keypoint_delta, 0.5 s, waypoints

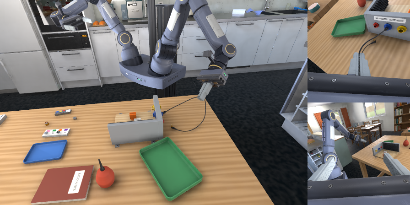R -399 154 994, 83 7 -56, -56 16 -81, 110. L 175 366 555, -53 55 -65, -53 38 76, 1. Camera 1343, -2 57 82, 100 4 0

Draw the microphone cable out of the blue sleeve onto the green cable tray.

R500500499501500501501500501 L498430491494478489494488498
